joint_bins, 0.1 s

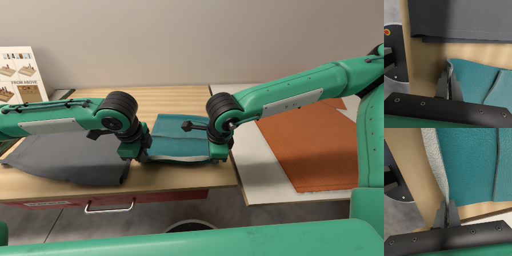R joints 111 34 -101 135 -79 79 14, 371 -94 195, 3 0 -100, 100 -9 4, 5. L joints 92 45 -82 136 95 -95 -4, 388 148 198, 5 -1 -100, 99 -11 5, 5. Torso joints 446. Base. Camera 135 -5 589, 70 -4 -71, -6 -100 0

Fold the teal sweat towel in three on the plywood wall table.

130 129 129 123 133 130 122 12 131 126 130 121 132 125 124 12 128 128 128 128
